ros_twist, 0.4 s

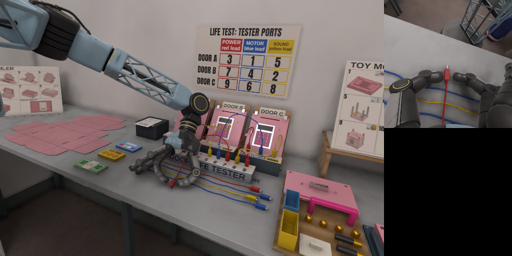R 485 378 9, -39 -54 -75, -88 47 12, 19, tips 0 -22 157, 30 124 157, 0 20 160, -30 125 157. Base. Camera 375 -188 402, 27 90 -34, 96 -27 5

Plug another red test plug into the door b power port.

twist: {linear: {x: 0.006, y: 0.001, z: 0.002}, angular: {x: -0.03, y: 0.01, z: -0.01}}
gripper: {position: 0.006}
thumb: {thumb_x: 0.000, thumb_y: 0.013, thumb_z: -0.002}
index: {index_x: 0.000, index_y: 0.000, index_z: 0.000}
middle: {middle_x: 0.000, middle_y: -0.017, middle_z: 0.000}
ring: {ring_x: 0.000, ring_y: 0.000, ring_z: 0.000}
cmd_vel: {linear: {x: 0.000, y: 0.000}, angular: {z: 0.000}}
